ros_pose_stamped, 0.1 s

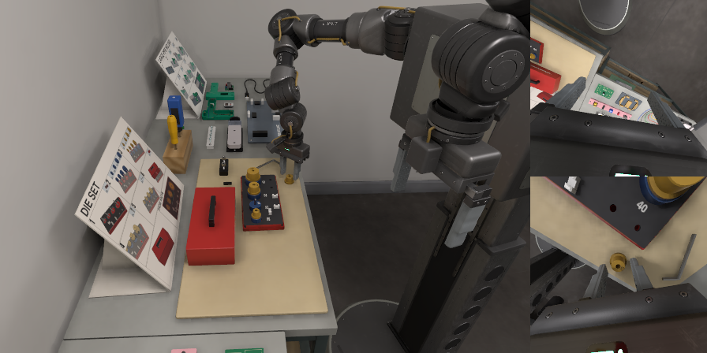R 304 -386 45, 0 0 -100, 56 -83 0, 41. L 371 230 422, 0 0 -100, 0 100 0, 110. Base. Camera 713 523 755, -27 -76 -59, -95 32 2
right_pose: {position: {x: 0.3045, y: -0.3864, z: 0.0453}, orientation: {x: 0.957, y: 0.292, z: -0.002, w: 0.001}}
right_gripper: {position: 0.0406}
left_pose: {position: {x: 0.3706, y: 0.2297, z: 0.4218}, orientation: {x: -0.001, y: 1.000, z: 0.000, w: 0.000}}
left_gripper: {position: 0.1100}
base: {forward: 0.0000, left: 0.0000, turn_left: 0.000}

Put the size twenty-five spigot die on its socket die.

right_pose: {position: {x: 0.3045, y: -0.3865, z: 0.0321}, orientation: {x: 0.956, y: 0.292, z: 0.000, w: 0.001}}
left_pose: {position: {x: 0.3707, y: 0.2296, z: 0.4217}, orientation: {x: -0.001, y: 1.000, z: 0.000, w: 0.000}}
base: {forward: 0.0003, left: 0.0000, turn_left: 0.000}
